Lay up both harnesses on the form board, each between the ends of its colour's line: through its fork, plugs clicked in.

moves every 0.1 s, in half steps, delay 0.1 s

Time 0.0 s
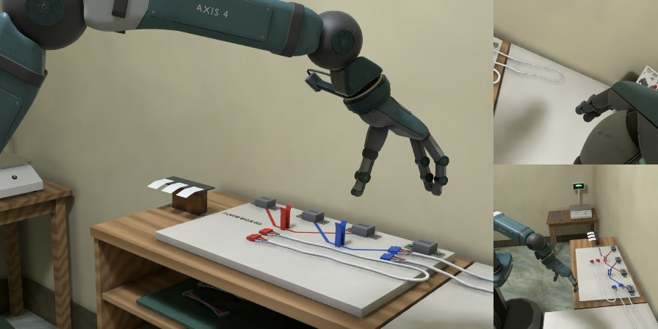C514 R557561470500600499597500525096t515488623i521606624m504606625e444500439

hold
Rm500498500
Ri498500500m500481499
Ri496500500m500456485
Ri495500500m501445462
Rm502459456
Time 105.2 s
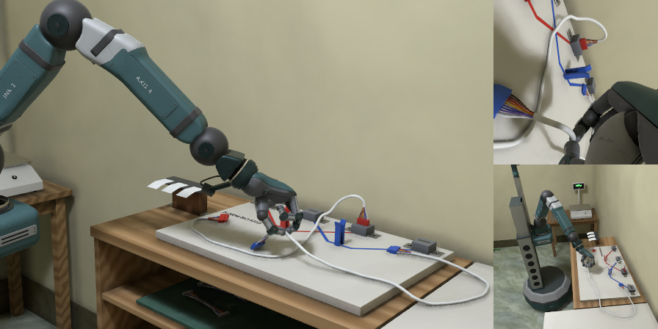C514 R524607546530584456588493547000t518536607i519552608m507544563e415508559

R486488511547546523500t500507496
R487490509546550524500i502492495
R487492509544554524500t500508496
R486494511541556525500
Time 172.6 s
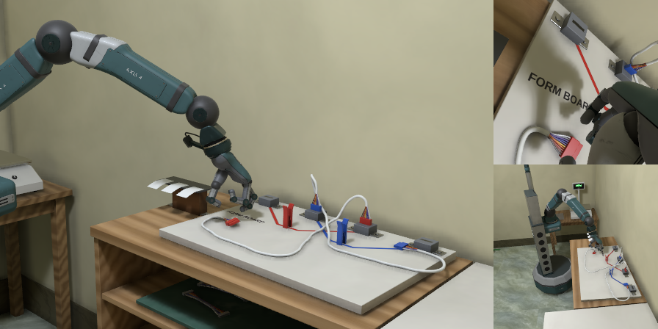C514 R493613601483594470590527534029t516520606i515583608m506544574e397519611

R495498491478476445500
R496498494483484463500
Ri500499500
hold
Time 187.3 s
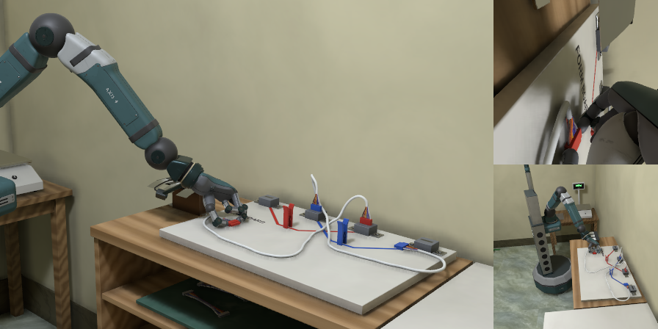C514 R497620597543572445579500561013t517527607i517566608m507545563e393515611

R500474500t502519491i504481489m500501499
R500470500t501515493i503484491m500501498
R500470500t500511495i502488494
R500478500
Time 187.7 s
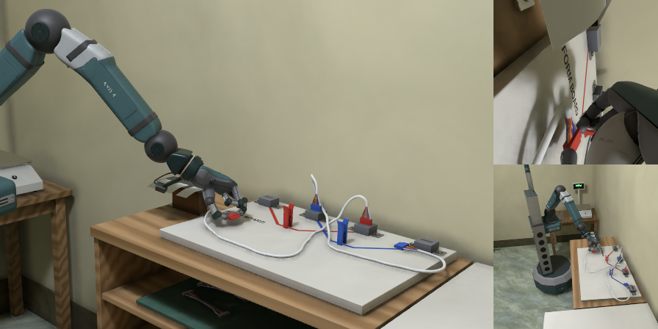C514 R497615597543572445579500561014t518527607i517565608m506546562e391513611

Rm500499501
hold
hold
R506458510519512498500
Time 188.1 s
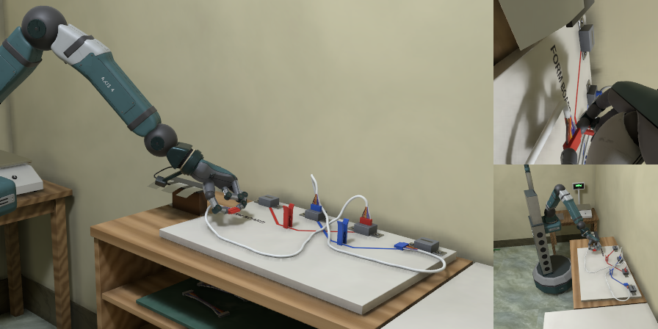C514 R497613597543572445579500561013t518527607i517565608m507545562e389512611

R515418520538524496500
R516404526546530496500
R517418528548530497500
R521438535549530495500
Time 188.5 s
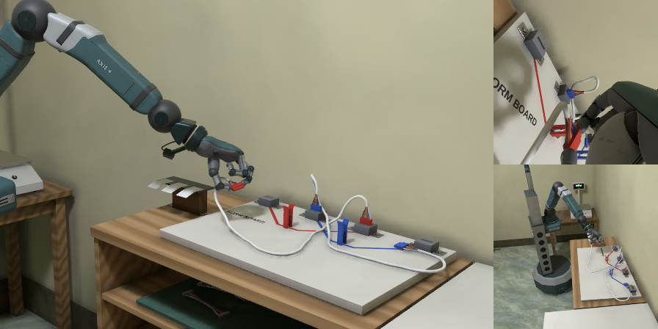C514 R499597602536584459588483544013t518527607i517565608m507545562e384507612

R522460542552530494500t500513494i503487493
R524480547554532495500t500515493i503484491
R526494548556532494500t501518492i504482490
R527500551556532494500t501520490i504480488
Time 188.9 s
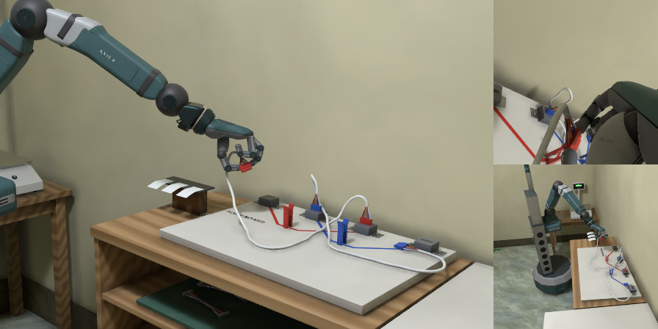C514 R504590612533593486594468513013t517527607i518565608m507545562e383506614

R526502552558530495500t501522489i502478486
R524504552557530497500t503524487i499477484
R524504552557530497500t504526487i502475484
R522506551557528497500i504475483
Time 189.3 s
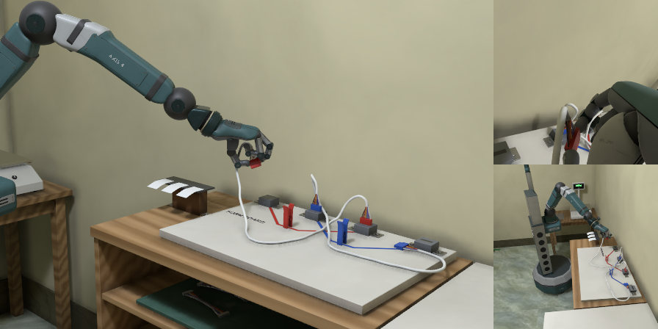C514 R510591624537591518592467477013t516527607i519565609m507545562e386509616

R523508549555526498500t504526486
R520516541547524498500
R517526533540520499500
R514538527530514501500
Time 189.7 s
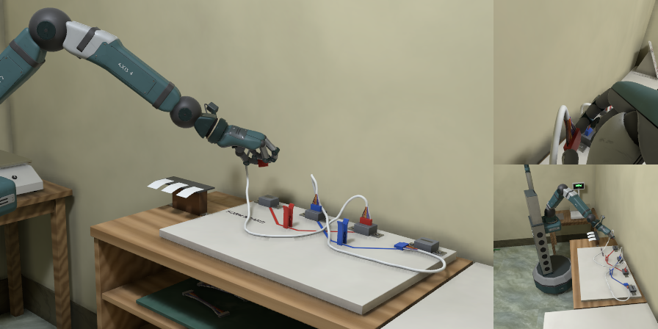C514 R515593634544579543584480450013t516527607i518565609m507545562e391513619

R511546519521510502500t504523488i505477486
R510550512518508500500t503519490i504481489m500501499
R507554508515508501500t502515493i503485492
R507556508513506500500t501513494i503486493
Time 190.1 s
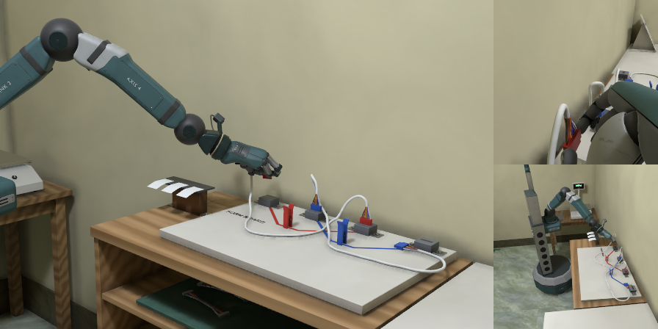C514 R517603638547571552580490441013t517527607i517565609m507546562e396518620

R507552508513506500500
R505532504
Rm500499501
R500498500500500500500
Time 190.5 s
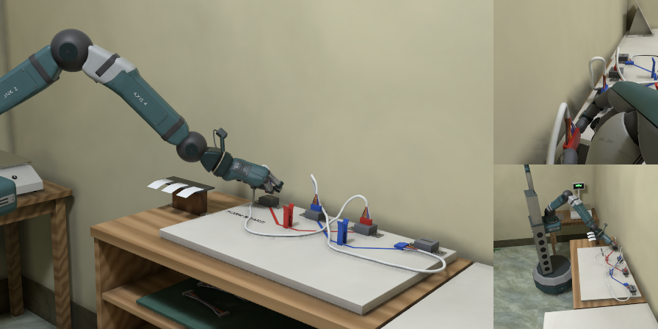C514 R519612640549567555578495438014t517527607i518565609m507546561e401524621

hold
R500500500
R498508499504502500500
R498514499509506500500
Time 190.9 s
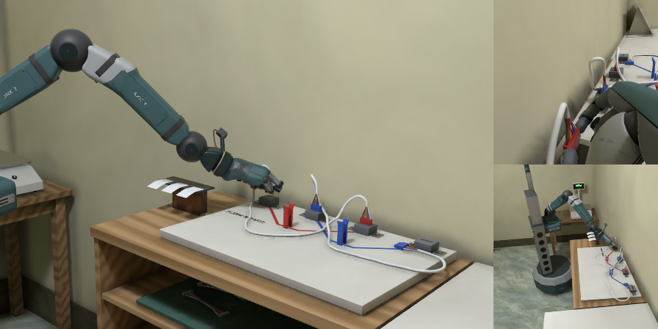C514 R519611640549567556578495438013t517527607i518565609m507545562e401524621

R500514500507504499500
R499510502
R499508502
R500506500
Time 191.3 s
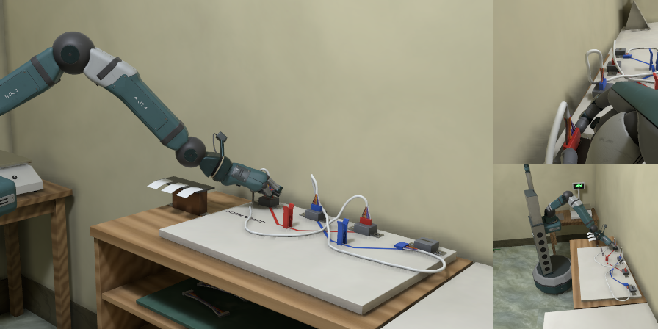C514 R519614640551564557576497436013t517527607i518565609m507545562e402526621

R500506500
Rt501516493i502484491
Rt502518492i503482490
Rt502521490i504480488
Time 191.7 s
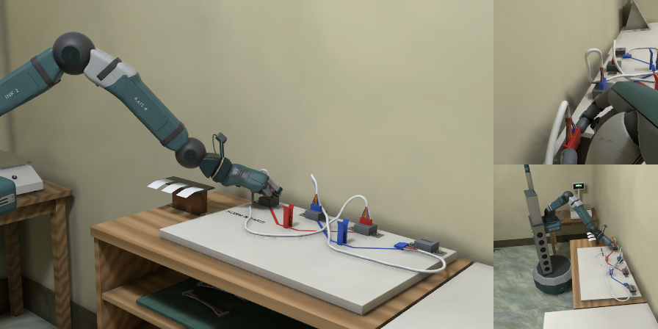C514 R519614640551564557576497436013t518527607i518565609m507545562e402526621

Rt502523488i504478486
R502502501t503525487i502476485
Rt502526486i505475484
hold
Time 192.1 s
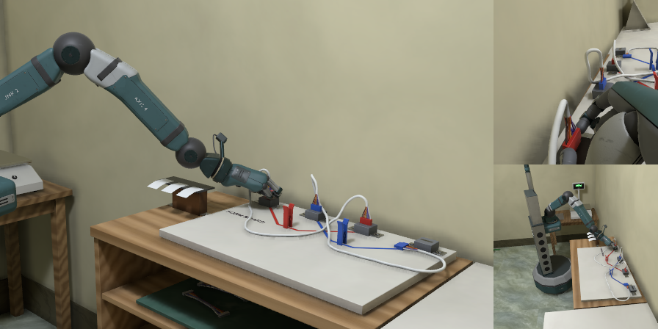C514 R519614640551564557576497436013t518527607i517565609m507545562e402526621

hold
R500502500
R500500500
hold
R501502503t502524487i504477485
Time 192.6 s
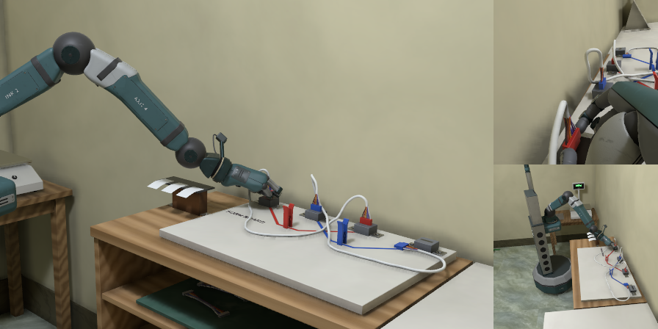C514 R519614640551565557576497436013t518527607i518565609m507545562e402526621

R500502500t502520490i504480489m500501499
R501504498t501516492i502484491
R501506498t501518491i503482490
R500508500t501520490i504480489m500500501
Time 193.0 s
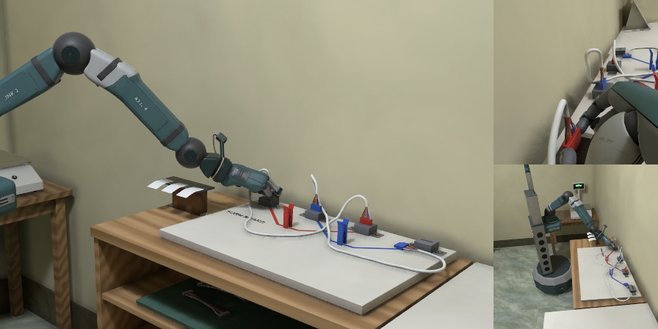C514 R519614640551564557576497436014t519527607i517565609m507546561e402526621

R500514500t502523488i505478487
R498520499t502525486i506476485m500499501
R498526499t502527486i505475484
R500530500
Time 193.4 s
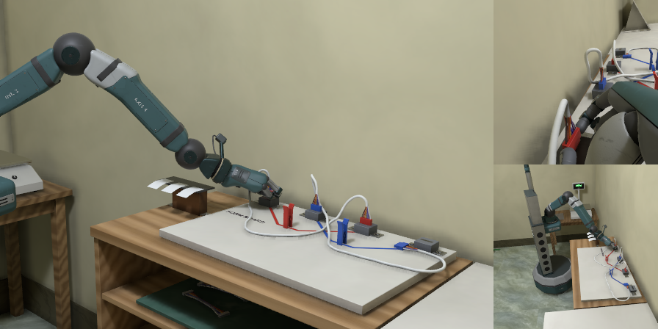C514 R519615640551564557576496436014t519527607i518565609m506546562e403527621

R500534500t501526486
R500540500
R500540500
R500534500
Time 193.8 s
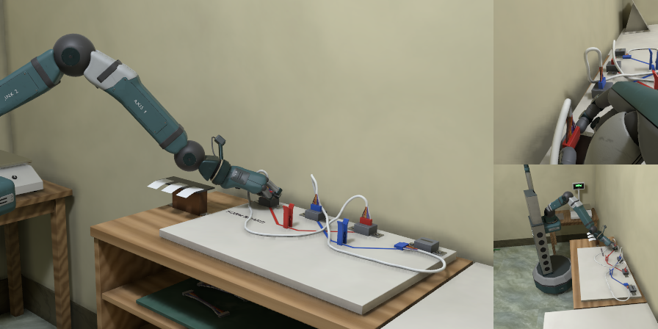C514 R518616640552564557576495436013t520527606i518565608m507545562e404528621

hold
hold
hold
R499524502
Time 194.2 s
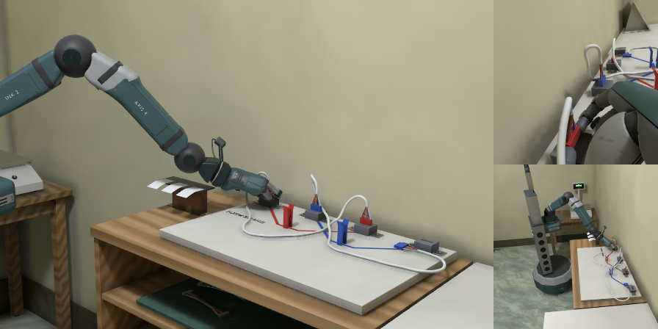C514 R519616639552564557576495436013t520527606i518565608m507545562e404528621

R499518502
R499512502
R501506503
R501500503
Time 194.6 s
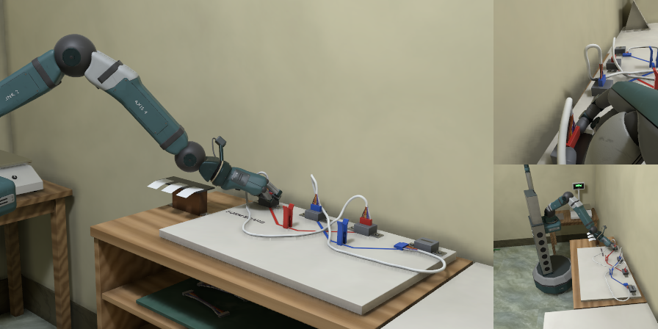C514 R518616639551564557576496436013t519527607i518565608m507545562e403527621

R501494503
hold
hold
R500494500
